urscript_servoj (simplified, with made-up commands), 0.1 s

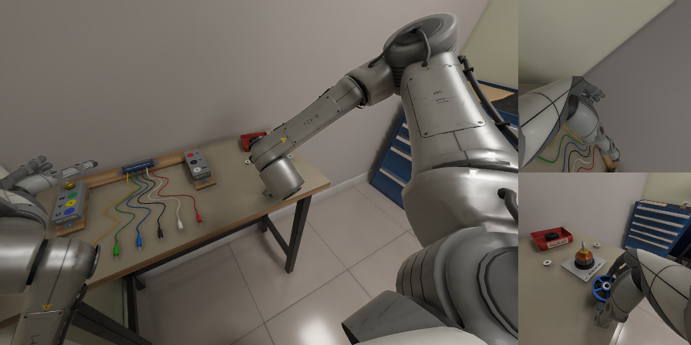R joints 98 66 -114 129 -132 84 -5, 536 -304 27, 45 14 -88, 29 -96 0, 35, tips 14 16 124, 16 86 126, 7 47 80, -11 43 71. L joints 25 22 -26 138 -17 -84 132, 616 171 238, 81 -58 -9, -57 -81 15, 104, tips 9 10 133, 25 -112 135, 7 -113 135, -11 -113 131. Torso joints 624. Base. Head -27 41. Camera 130 -39 511, 67 -34 -66, -45 -89 0
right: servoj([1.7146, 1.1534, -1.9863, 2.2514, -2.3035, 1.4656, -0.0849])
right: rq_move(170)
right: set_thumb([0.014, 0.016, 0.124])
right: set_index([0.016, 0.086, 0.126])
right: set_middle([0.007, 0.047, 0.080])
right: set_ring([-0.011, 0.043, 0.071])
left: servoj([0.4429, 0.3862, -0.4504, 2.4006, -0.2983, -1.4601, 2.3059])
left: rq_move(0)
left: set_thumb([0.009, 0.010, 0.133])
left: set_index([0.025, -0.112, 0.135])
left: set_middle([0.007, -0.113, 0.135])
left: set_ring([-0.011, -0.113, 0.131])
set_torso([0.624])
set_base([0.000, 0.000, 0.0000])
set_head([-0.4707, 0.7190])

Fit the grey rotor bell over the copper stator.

right: servoj([1.7215, 1.1514, -1.9937, 2.2512, -2.3017, 1.4621, -0.0818])
right: rq_move(211)
right: set_thumb([0.015, 0.038, 0.123])
right: set_index([0.019, 0.063, 0.122])
right: set_middle([0.007, 0.047, 0.076])
right: set_ring([-0.011, 0.043, 0.068])
left: servoj([0.4444, 0.3864, -0.4498, 2.4012, -0.2972, -1.4618, 2.3055])
set_base([0.000, 0.000, -0.0001])
